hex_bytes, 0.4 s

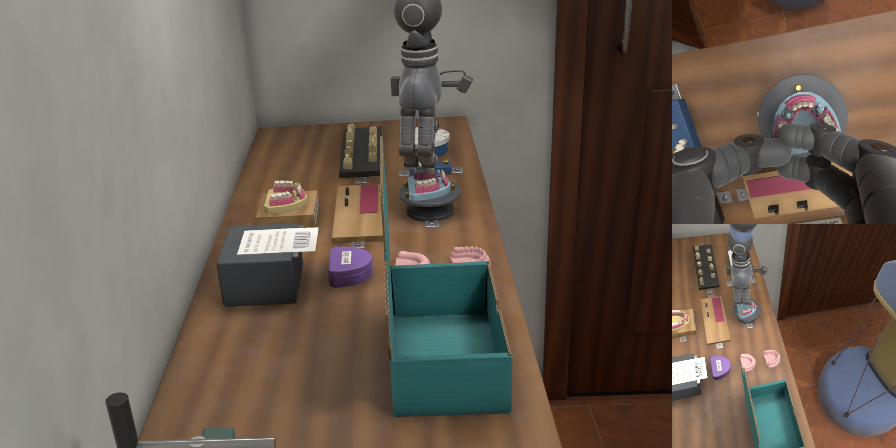R 110 550 1336, 1 100 0, -29 0 -96, 0, tips 0 -5 157, 15 4 159, -15 4 159. Base. Camera 634, -3 44 90, 100 8 0

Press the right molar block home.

7F280C757800800800FC28007638148008A08098008A0808800800800
